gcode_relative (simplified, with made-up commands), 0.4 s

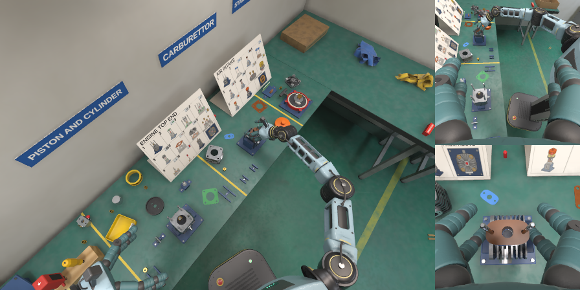R 704 -408 135, 69 23 -68, 32 -95 0, 74, tips 19 -45 131, 19 45 131, -19 34 131, -19 -35 131. L 375 200 567, 10 -86 -50, -97 -19 13, 112, tips 19 66 131, 19 -66 131, -19 -66 131, -19 66 131. Base. Camera 295 52 1144, 38 -22 -90, -51 -86 0

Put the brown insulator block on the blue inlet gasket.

T1 G91 G1 X0.3 Y0.0 Z-0.3 A0.0 B0.0 C0.0 S74.5
T1 M100 (middle) 0.0 8.1 0.2
T1 M100 (ring) 0.0 -8.5 0.5
